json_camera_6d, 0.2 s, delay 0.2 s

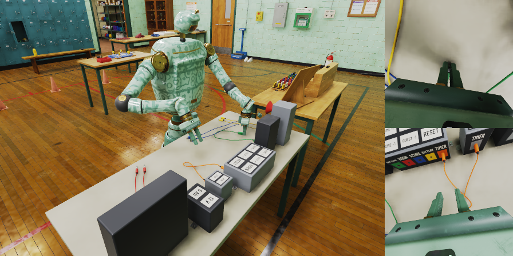R 30 69 1169, 43 90 7, -66 37 -66, 30. L 347 33 1495, 2 89 47, -30 45 -84, 7. Base. Camera 754, -1 -88 -47
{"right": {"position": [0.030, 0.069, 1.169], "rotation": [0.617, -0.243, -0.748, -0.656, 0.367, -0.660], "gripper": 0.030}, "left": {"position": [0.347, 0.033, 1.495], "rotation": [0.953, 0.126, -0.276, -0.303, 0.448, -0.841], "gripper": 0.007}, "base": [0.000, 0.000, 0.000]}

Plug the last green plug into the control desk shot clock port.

{"right": {"position": [0.058, 0.049, 1.208], "rotation": [0.559, -0.211, -0.802, -0.652, 0.485, -0.582], "gripper": 0.030}, "left": {"position": [0.343, 0.012, 1.481], "rotation": [0.948, 0.138, -0.288, -0.319, 0.406, -0.856], "gripper": 0.000}, "base": [0.000, 0.000, 0.000]}
